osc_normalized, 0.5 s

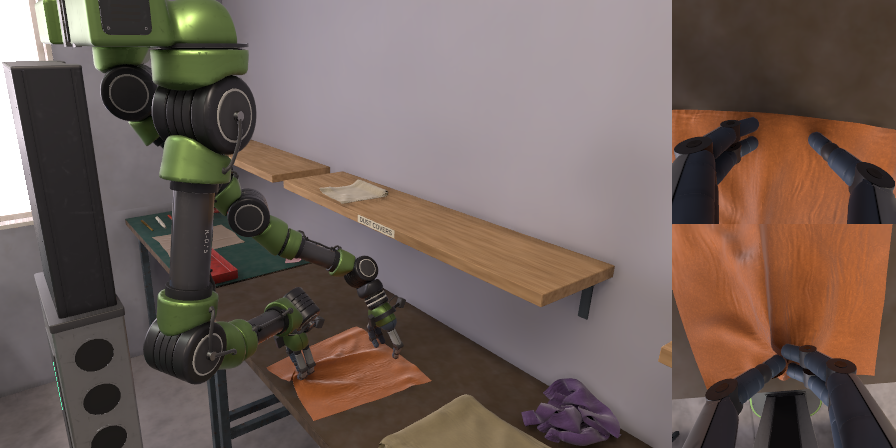R 345 -39 827, 21 0 -98, 0 -100 0, 0, tips 0 -7 143, 12 6 146, -12 9 145. L 617 -40 799, 23 5 -97, 1 -100 -5, 54, tips 0 35 145, 12 -35 147, -12 -35 147. Base. Camera -208 -1018 1607, 52 79 -33, 83 -55 0

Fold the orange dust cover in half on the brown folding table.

[0.000, 0.000, 0.000, 0.000, 0.000, 0.000, 1.00, 0.000, 0.000, 0.000, 0.000, 0.000, 0.000, 0.000, 0.000, 0.000, -0.001, 0.001, -0.002, 0.000, 0.000, 0.000, 0.50, 0.000, -0.078, 0.001, 0.000, 0.077, 0.001, 0.000, 0.079, 0.000, 0.000, 0.000, 0.000]
